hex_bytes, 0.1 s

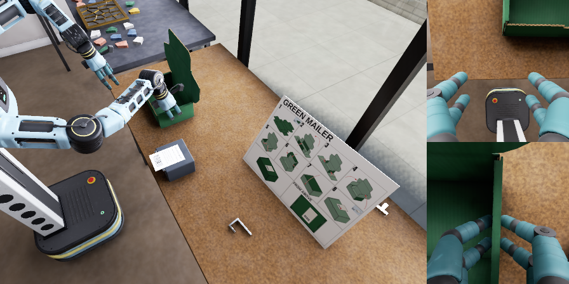R -171 792 767, 25 96 14, 51 0 -86, 5, tips 19 -12 129, 19 9 128, -19 9 127, -19 -15 130. L -461 710 908, 23 97 13, 48 0 -88, 83, tips 19 50 131, 19 -50 131, -19 -50 131, -19 51 131. Base. Camera 1629, 0 79 61, 100 1 0

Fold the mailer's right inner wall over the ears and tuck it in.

7FE80080A800800800FFF8008008008008008008008008008008008008008008008008008003FE800800800800800800800800800800800800800800800
